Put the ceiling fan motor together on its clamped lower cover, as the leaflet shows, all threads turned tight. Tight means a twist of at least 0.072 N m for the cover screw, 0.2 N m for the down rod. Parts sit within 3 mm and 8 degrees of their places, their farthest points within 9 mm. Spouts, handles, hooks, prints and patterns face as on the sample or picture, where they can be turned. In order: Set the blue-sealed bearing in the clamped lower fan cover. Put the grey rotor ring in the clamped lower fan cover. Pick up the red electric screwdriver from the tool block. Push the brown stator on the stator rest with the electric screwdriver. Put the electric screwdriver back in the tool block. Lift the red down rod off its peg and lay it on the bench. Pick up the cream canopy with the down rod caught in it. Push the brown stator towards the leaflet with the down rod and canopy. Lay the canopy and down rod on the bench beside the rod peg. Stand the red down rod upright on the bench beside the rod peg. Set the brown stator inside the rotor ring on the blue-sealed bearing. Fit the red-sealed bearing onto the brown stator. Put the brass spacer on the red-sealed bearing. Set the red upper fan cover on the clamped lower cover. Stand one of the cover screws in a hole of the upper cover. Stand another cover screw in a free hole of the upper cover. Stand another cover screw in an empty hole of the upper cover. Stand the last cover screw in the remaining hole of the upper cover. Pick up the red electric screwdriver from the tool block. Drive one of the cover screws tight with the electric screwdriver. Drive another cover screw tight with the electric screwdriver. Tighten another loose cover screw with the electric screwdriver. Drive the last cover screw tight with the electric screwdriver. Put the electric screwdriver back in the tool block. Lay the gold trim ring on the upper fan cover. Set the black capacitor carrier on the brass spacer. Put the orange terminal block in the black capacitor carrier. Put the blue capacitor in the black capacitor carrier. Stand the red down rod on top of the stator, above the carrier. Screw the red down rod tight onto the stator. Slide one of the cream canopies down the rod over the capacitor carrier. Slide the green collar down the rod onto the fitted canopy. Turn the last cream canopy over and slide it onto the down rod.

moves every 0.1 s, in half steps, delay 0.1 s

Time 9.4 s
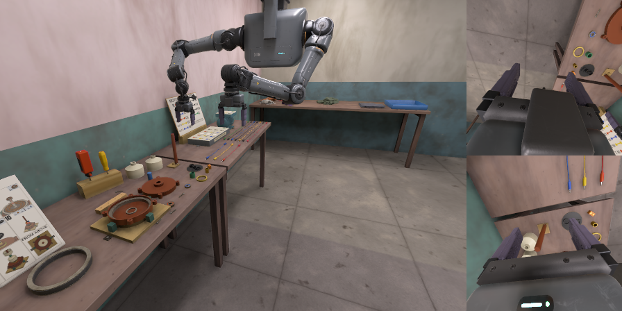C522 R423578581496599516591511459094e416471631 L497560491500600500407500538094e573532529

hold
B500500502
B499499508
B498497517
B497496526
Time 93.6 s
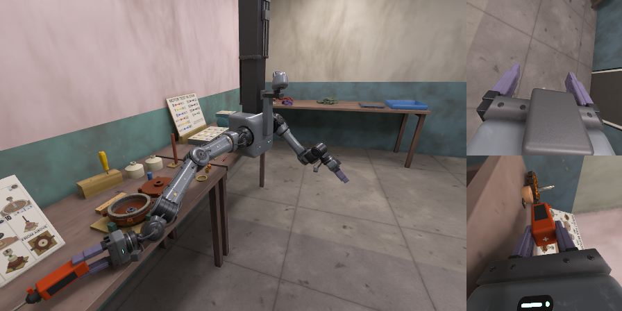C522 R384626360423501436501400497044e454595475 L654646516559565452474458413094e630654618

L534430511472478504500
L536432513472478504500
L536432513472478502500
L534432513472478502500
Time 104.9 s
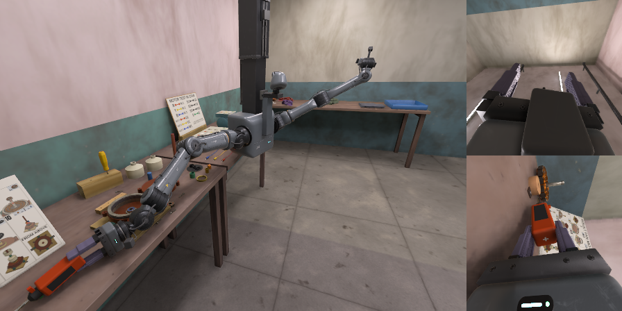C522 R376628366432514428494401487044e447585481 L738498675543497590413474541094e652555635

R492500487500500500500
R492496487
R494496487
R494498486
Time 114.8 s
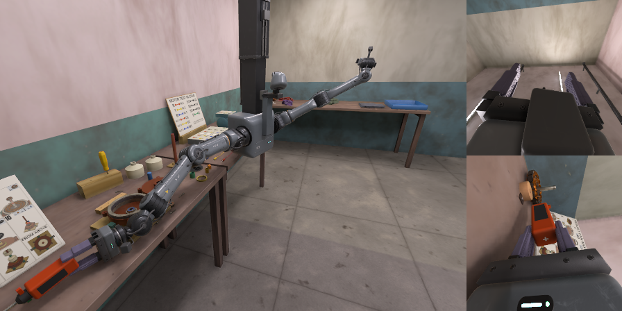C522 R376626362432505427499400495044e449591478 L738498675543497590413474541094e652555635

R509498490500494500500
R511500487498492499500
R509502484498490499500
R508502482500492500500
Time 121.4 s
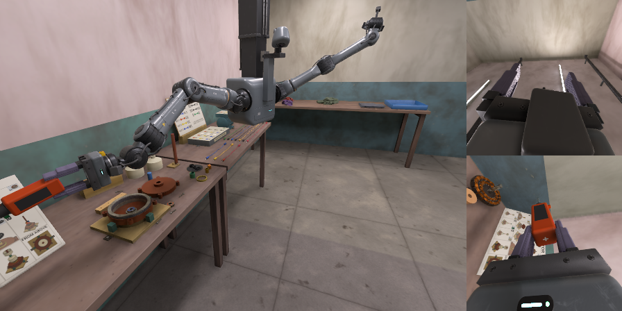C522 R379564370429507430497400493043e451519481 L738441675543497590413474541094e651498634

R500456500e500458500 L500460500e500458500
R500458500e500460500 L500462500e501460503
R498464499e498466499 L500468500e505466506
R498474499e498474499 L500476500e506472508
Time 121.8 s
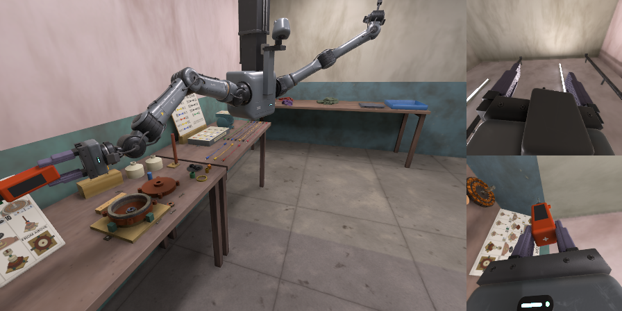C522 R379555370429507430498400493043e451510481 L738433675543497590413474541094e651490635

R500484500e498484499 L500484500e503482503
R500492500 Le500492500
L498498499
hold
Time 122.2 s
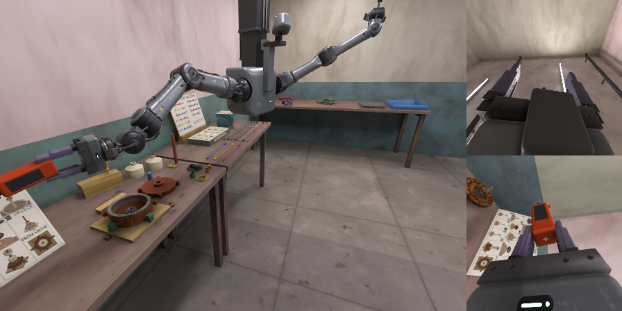C522 R379553370429507430497400493043e450508481 L738431675544497590413474541094e652488635

hold
R501498498
hold
hold
L502498501501500503500
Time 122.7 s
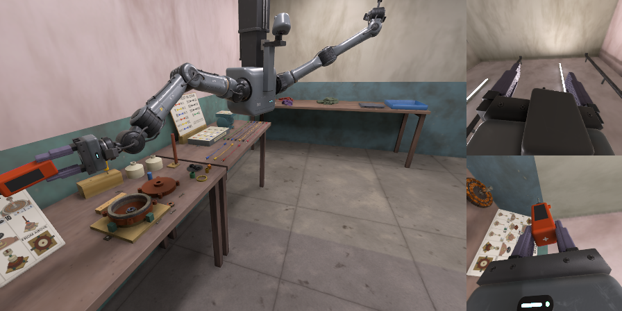C522 R379553369429507430497400493043e450508481 L738431675543497590413474541094e652488635

L503496503503502503500
L505494504506502506500
L506494506508502509500
L508492509510504509500
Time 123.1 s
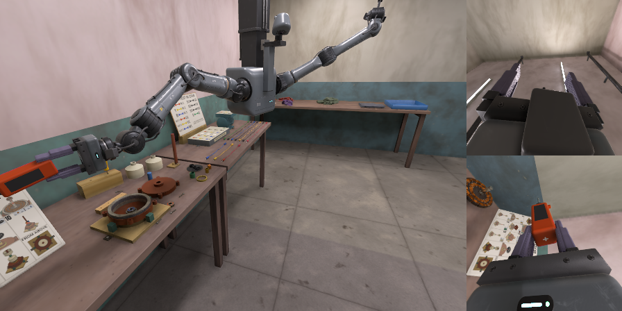C522 R379553369429507430498400493043e450508481 L739430676545495589414469541094e652488637

L509490511513504512500
L511488512515504513500e502504513
L511484512517504514500e502504513
L512482514520504517500e504506520
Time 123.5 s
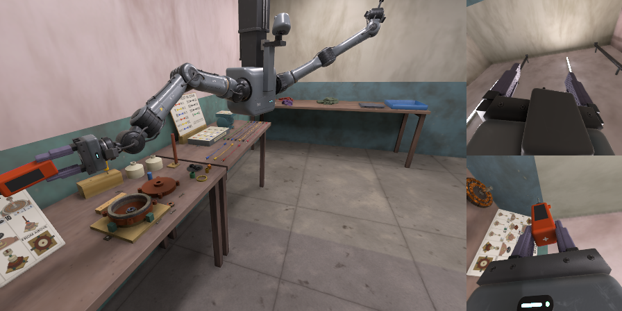C522 R379553369429507430498400493043e450508481 L741427678548491587419458540094e653489640

L512478516522504517500e503506524
L512478516524504518500e504508527
L512474516527504519500e504510528
L510472516531504520500e505512531
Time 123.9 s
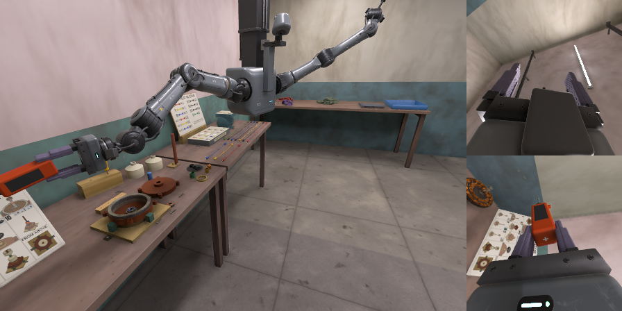C522 R379553369429507430498400493043e450508481 L743422682552483584427440533094e653490646

L508468515534502519500e504514533
L506466513538500520500e502512532
L506464508541500522500e502514532
L505462506544498520500e501516536
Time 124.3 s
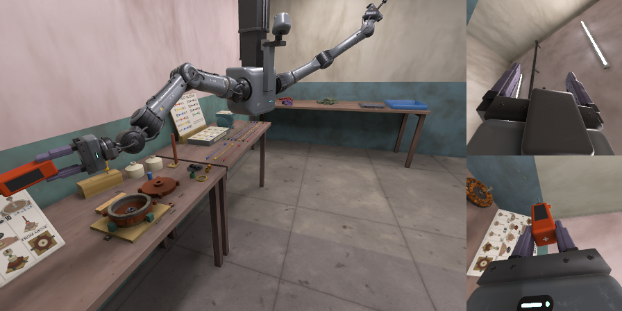C522 R379553369429507430498400493043e450508481 L745415685557470577438423515094e654493653

L502460501548494520500e501518538
L502460492554492521500e501520536
L502462480558490523500e501522536
L501464471562488522500e501522536
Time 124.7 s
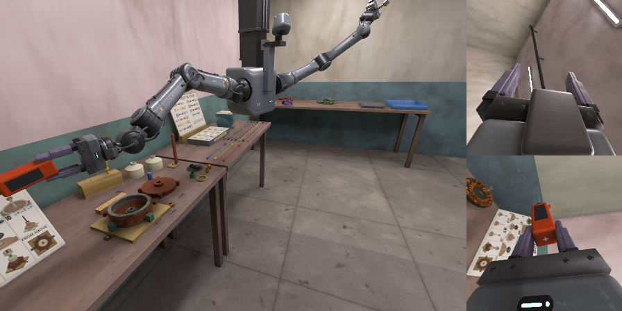C522 R379553369429507430497400493043e450508481 L746406684560452564452414480094e654497660

L503468459567484519500e500524534
L502474446572482519500e500524534
L503482432576480518500e500526534
L505492420579478515500e498526533
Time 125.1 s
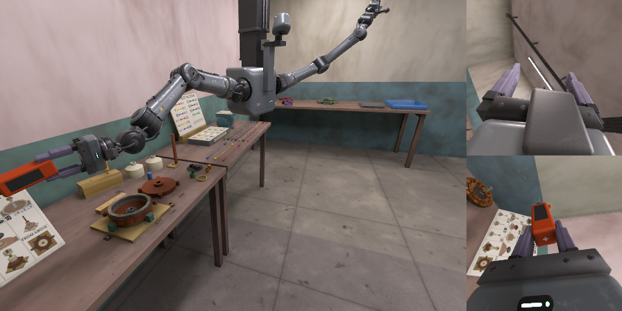C522 R379553369429507430497400493043e450508481 L746400674562433541470432433094e654502668

L504504407582476512500e496524532
L504518396586474508500e496526532
L502532387589474503500e494524534
L500548382591476497500e491524535
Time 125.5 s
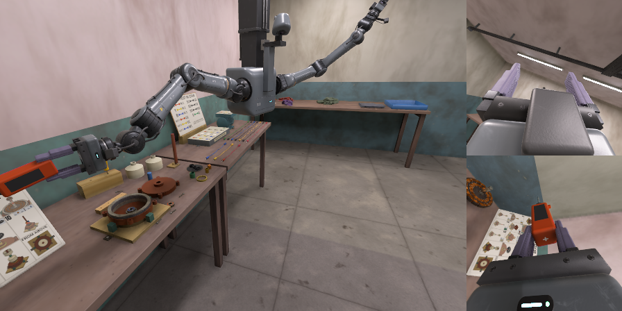C522 R379553369429507430498400493043e450508481 L747401652563422506491485402094e653508675

L495564379590478493500e492528531
L487578376590480487500e493528529
L480594378592484481500e487526534
L472610384591488477500e487524534
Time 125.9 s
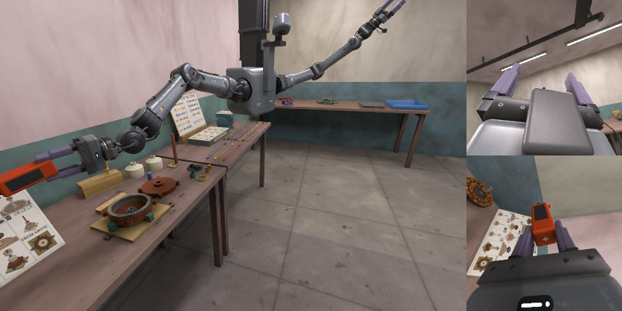C522 R379553369429507430498400493043e450508481 L745417625559428463509551415094e651514682

L461622391587492471500
L451634396585498464500
L440646403584506462500
L429662408580514458500
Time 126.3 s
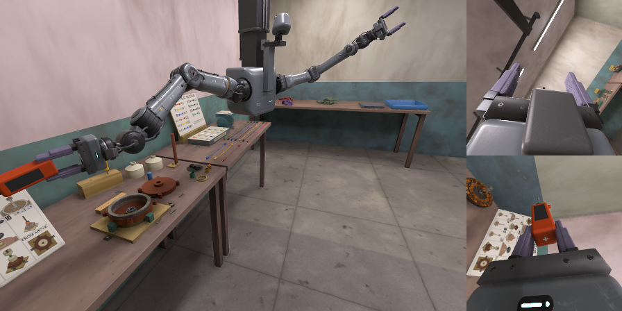C522 R379553369429507430498400493043e450508481 L735444602547453425530588464094e647519690

L417674413577522457500
L404690413574530459500
L387720395572542464500e503516499
L389732368564544485500e527518469
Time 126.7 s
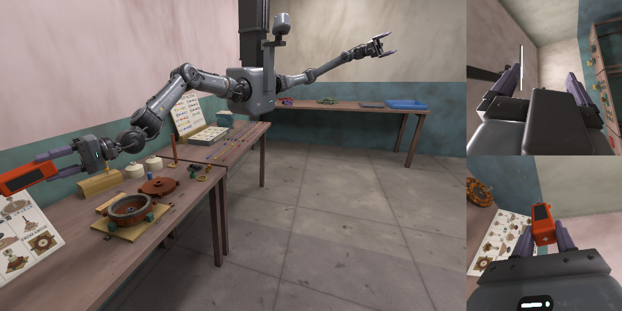C522 R379553369429507430498400493043e450508481 L715484582522492403557582506094e645523694

L409712349551532510500e549520432
L432682344539516529500e559526407
L443660350530502539500e554540396
L439650361525494541500e547554393
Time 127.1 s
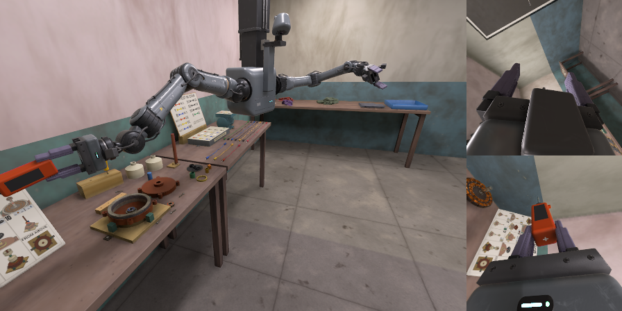C522 R379553369429507430497400493043e450508481 L697528550499527404551583523094e656529675

L429646373522492543500e530564398
L418644382520490542500e520572397
L406644392520490542500e506584401
L393640407520490542500e492592407
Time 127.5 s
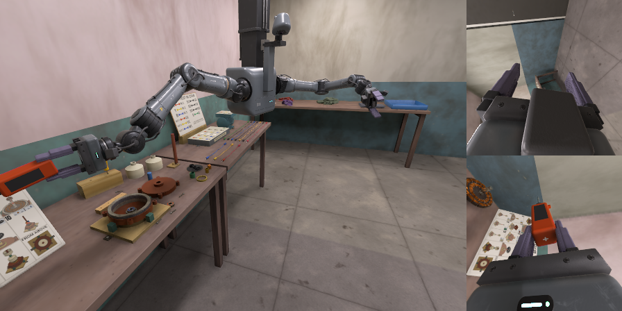C522 R379553369429507430497400493043e450508480 L680561522493542410521589540094e660545653

L383634419521488540500e479596414
L376626429519488540500e467596420
L368618439519486540500e455598425
L365606449519486540500e442596431
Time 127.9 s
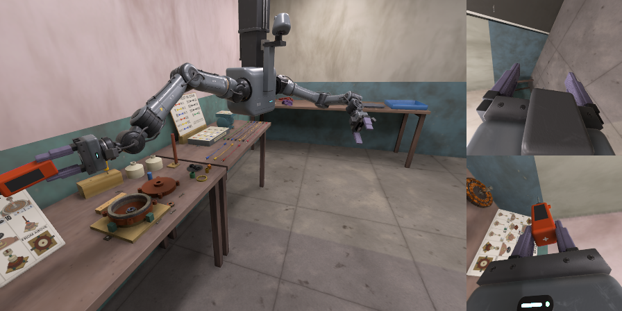C522 R379553369429507430498400493043e450508480 L654590505486552416489583554094e653567635

L364596459519486540500e432594436
L367584464519484538500e423588444
L374570466518478537500e416582448
L393554466516472535500e410574454
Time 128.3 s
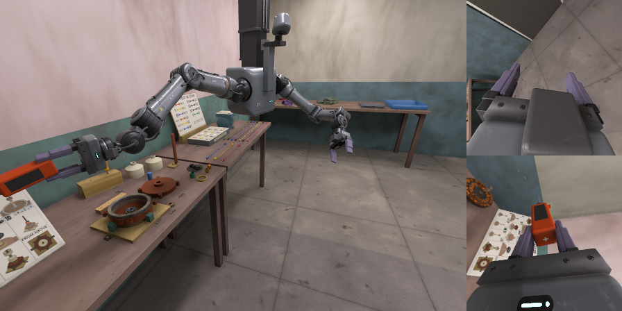C522 R379553369429507430498400493043e450508480 L624611496479559422459567562094e636587622

L422542462515460532500e408564458
L458526461514450528500e417548465
R500498500 L496514467512442521500e429534471
L526508479514438517500e444524478
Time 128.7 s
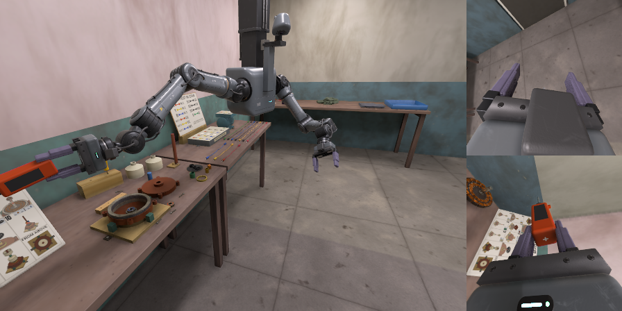C522 R379553369429507430498400493043e450507481 L609619488490564424426547549094e618598614

L541506490514438517500e456516480
L547506503514438515500e464510482
L548506515516440516500e469506484
L543508524516442516500e475504486
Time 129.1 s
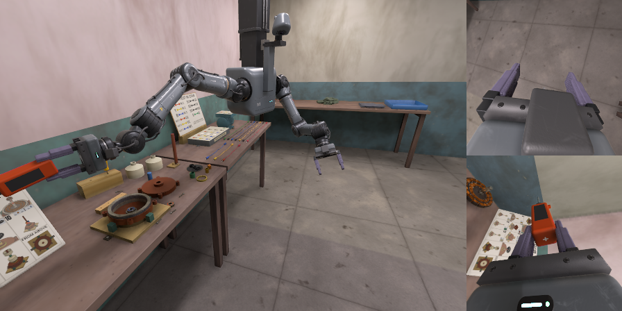C522 R379553369429507430498400493043e450507481 L618621487515572433406532513094e609600610

L536510532518444516500e480502485
L525512540519446519500e481502486
L516512543519450521500e483500488
L505512544517454520500e485500489
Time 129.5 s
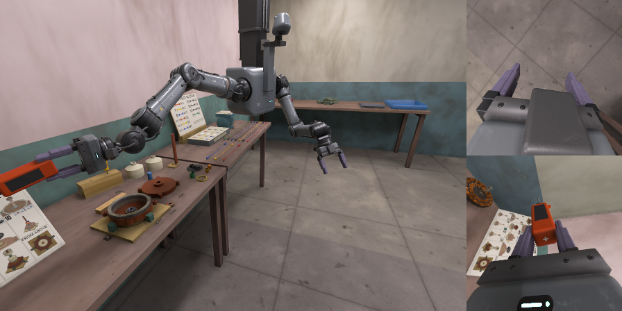C522 R379553369429507430498400493043e450507481 L625623494528584453405519476094e603601607

L499512544517458520500
L489512543519460521500
L483510541519464521500
L478508537516468522500
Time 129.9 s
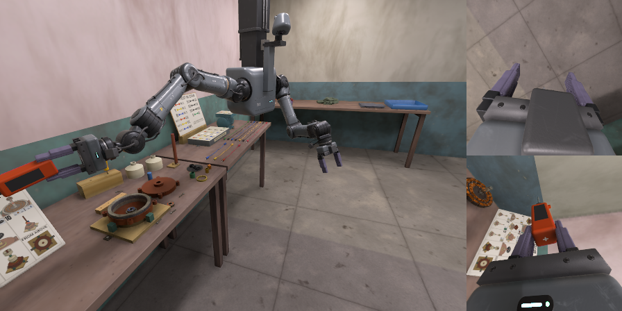C522 R379553370429507430498400493043e450508481 L624626504526593474415509448094e600601604

L474508536514470521500e490500493
L473506533513474519500
L474502528512478516500
L474500523512480516500
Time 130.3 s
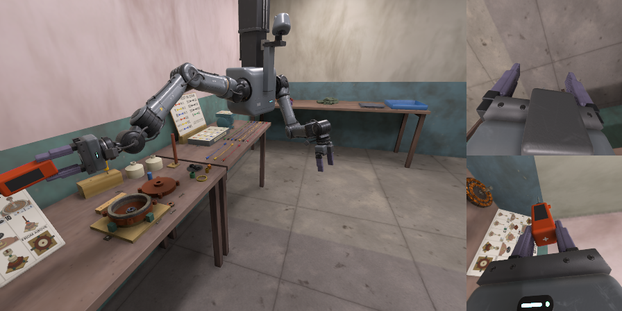C522 R379553370429507430498400493043e450508481 L618627512515598488427503432094e597601603

L475500519510482516500
L478500516508484513500e495496494
L479500514507488511500e499496496
L484500512506492508500e499498496
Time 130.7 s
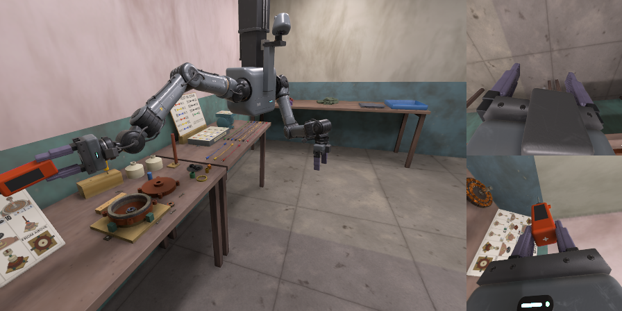C522 R379553370429507430498400493043e450507481 L613627516505600497436501423094e596601602

L487500508504494508500
L491498503503494505500
hold
L500500500
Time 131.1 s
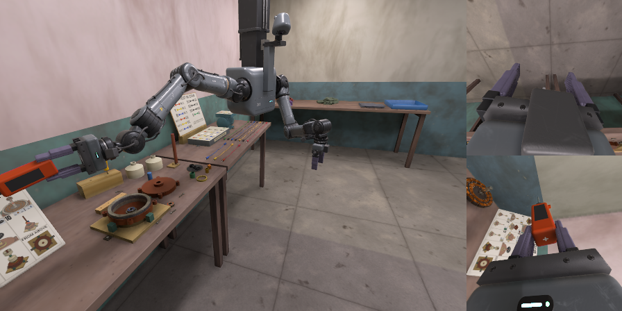C522 R379553370429507430498400493043e450507481 L610627518500600500440500420094e595601601

hold
hold
hold
B500500497
B500500486
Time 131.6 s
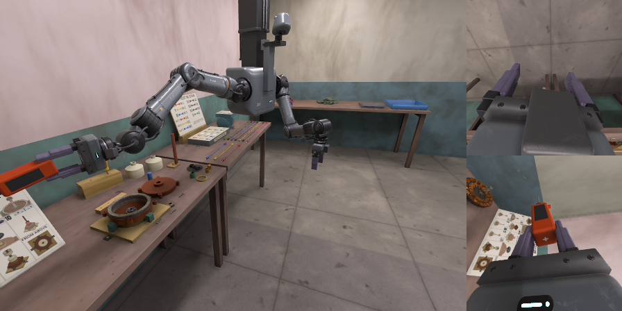C522 R379553370429507430497400493043e450507481 L610627518500600500440500420094e595601601

B500500469
B500500453
B500500443
B500500438
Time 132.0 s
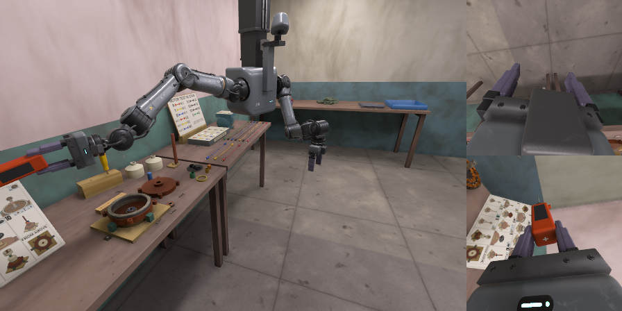C522 R355553387422507438497400493043e435507492 L601627510500600500432500427094e594601593

B500500439
B500500447
B500500461
B500500478
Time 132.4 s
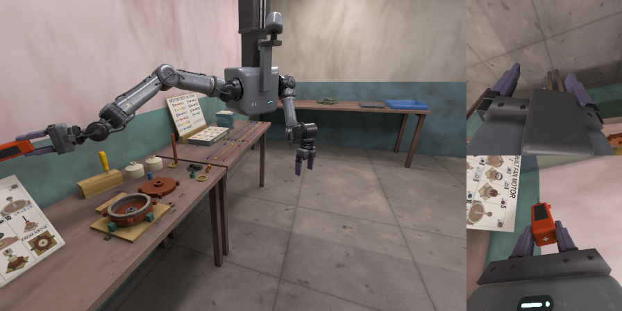C522 R320553421412507452496400494043e419507509 L584627499500600500420500440094e592601583

hold
hold
hold
hold
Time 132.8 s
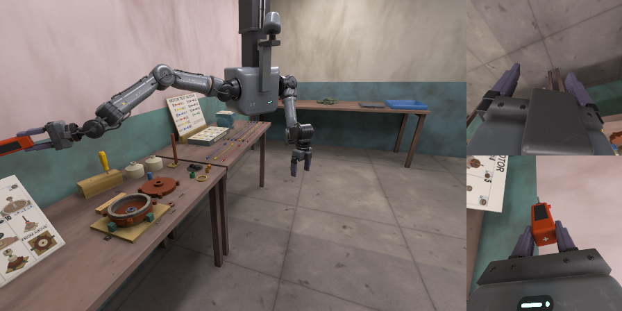C522 R316553426411507455495400494043e418507510 L582627498500600500419500442094e592601582

hold
R500498500462502482500
R500498500426506464500
R498500499413506456500
